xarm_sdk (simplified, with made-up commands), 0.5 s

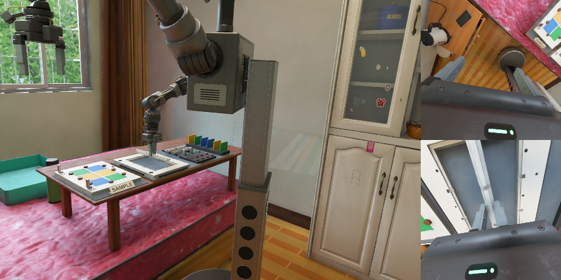R 499 -267 858, 0 0 -100, -33 -94 0, 18. L 421 507 1311, 0 0 -100, 0 -100 0, 110. Base. Camera -243 1154 1337, 27 -93 -24, -96 -29 5
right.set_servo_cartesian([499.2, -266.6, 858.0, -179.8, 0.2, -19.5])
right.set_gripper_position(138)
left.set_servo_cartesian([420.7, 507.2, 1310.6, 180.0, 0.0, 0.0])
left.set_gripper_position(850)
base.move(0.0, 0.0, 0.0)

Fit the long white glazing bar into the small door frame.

right.set_servo_cartesian([498.1, -258.3, 839.5, -179.9, 0.2, -22.0])
right.set_gripper_position(0)
left.set_servo_cartesian([420.4, 506.5, 1311.0, 180.0, 0.0, 0.0])
